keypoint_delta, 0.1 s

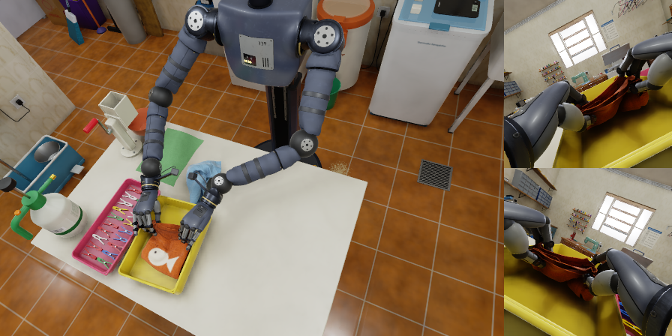R -448 938 366, 16 74 -65, -16 -63 -76, 0, tips 23 55 116, 20 72 125, 4 44 124, -12 53 122, -28 103 103. L -350 937 333, -50 74 -46, 29 64 71, 3, tips 15 -34 125, 22 -51 126, 3 -51 126, -13 -48 122, -28 -88 110. Base. Camera 1879, -10 84 53, 99 12 0

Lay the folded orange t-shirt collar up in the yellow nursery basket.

R501502500t495495502i500497500m500506500r499508501l500493504 L501503499498497498500503504t502478490i498508495m501501496r500493500l501504500 B500500500
